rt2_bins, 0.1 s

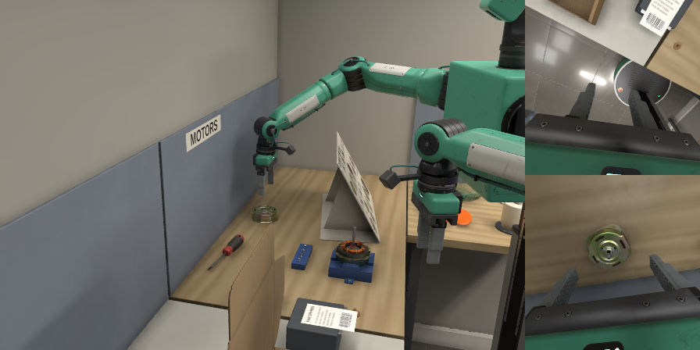R 632 -444 963, 0 1 -100, 28 96 1, 108. L 346 369 1139, 0 0 -100, 0 -100 0, 51. Base. Camera 660 1187 1563, -1 -95 -32, -100 1 0

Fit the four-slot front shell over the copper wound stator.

0 130 125 118 128 128 128 5 128 128 128 128 128 128 138 128 128 128
